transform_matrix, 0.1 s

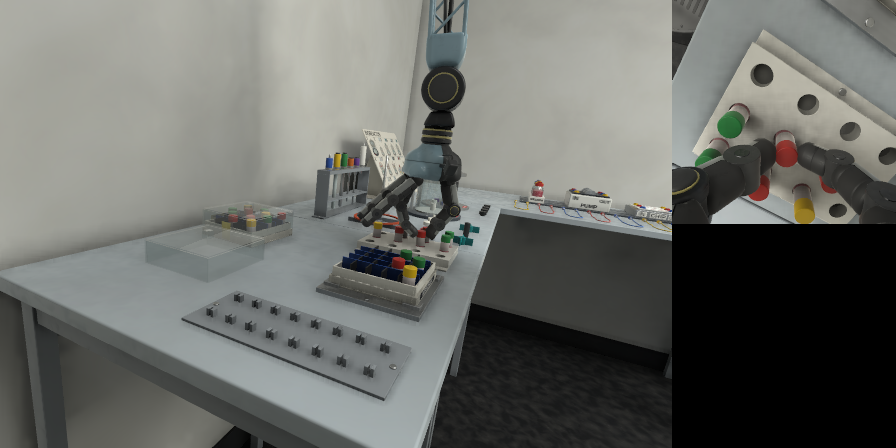R 511 -164 59, 0 0 -100, 87 50 0, 15, tips 0 -18 175, 30 127 155, 0 20 177, -30 127 155. Camera 352 608 235, 41 -88 -23, -89 -44 9
matrix: -0.501 0.866 -0.003 0.511 0.866 0.501 0.002 -0.164 0.003 -0.002 -1.000 0.059; gripper: 0.015; thumb: 0.000 -0.018 0.175; index: 0.030 0.127 0.155; middle: 0.000 0.020 0.177; ring: -0.030 0.127 0.155

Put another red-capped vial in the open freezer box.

gripper: 0.000; thumb: 0.000 -0.014 0.174; middle: 0.000 0.015 0.175
